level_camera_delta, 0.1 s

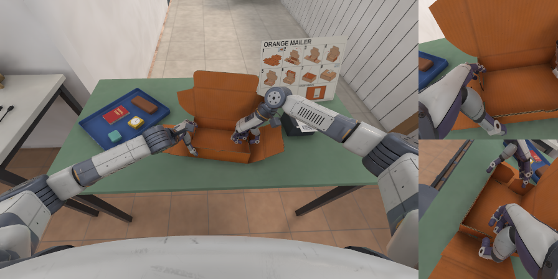R 149 573 387, 14 96 -22, -98 17 12, 16, tips 17 25 107, 18 68 108, 6 44 76, -10 39 63, -21 39 59. L -57 573 408, 48 88 6, 8 2 -100, 96, tips 18 24 116, 23 -116 118, 2 -124 115, -13 -113 118, -28 -111 97. Base. Head 0 55. Camera 1404, 0 81 58, 100 0 0

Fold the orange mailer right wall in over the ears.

R502459506503501502505t500496500i499504500m500500499r500500502l500500500 L501508501499500500500t498497501i497502500m503506503r500500500l500500500 B500500500
